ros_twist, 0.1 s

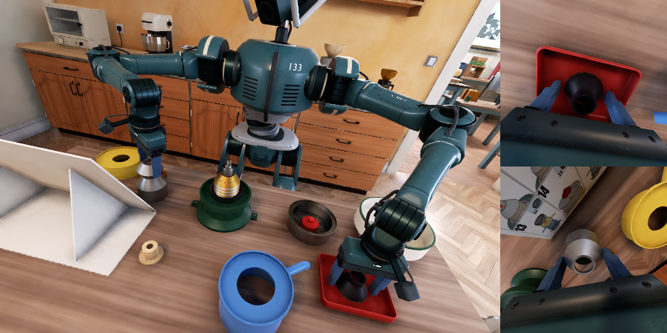R 374 -284 105, -5 -6 -100, -57 -82 8, 68. L 530 280 18, 0 0 -100, 0 -100 0, 82. Base. Camera 852 41 481, -84 -8 -54, -17 98 13

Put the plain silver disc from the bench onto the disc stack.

right_twist: {linear: {x: 0.005, y: 0.138, z: 0.158}, angular: {x: 0.01, y: -0.01, z: -0.09}}
right_gripper: {position: 0.059}
left_twist: {linear: {x: 0.000, y: 0.000, z: 0.000}, angular: {x: 0.00, y: 0.00, z: 0.00}}
left_gripper: {position: 0.082}
cmd_vel: {linear: {x: 0.000, y: 0.000}, angular: {z: 0.00}}
